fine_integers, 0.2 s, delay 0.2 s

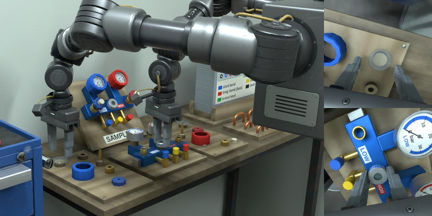R 472 22 51, 0 0 -100, 95 -30 0, 31. L 648 252 49, 0 0 -100, 99 -13 0, 58. Base. Camera -340 1237 595, 53 -79 -29, -82 -57 4
47190,2239,5096,25320,18593,-20,3129,64840,25191,4868,23584,20740,-22,5768,0,0,0

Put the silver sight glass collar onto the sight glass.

47211,2246,4983,30779,6323,-24,2157,64822,25180,4877,23585,20743,-23,5768,8,0,-2
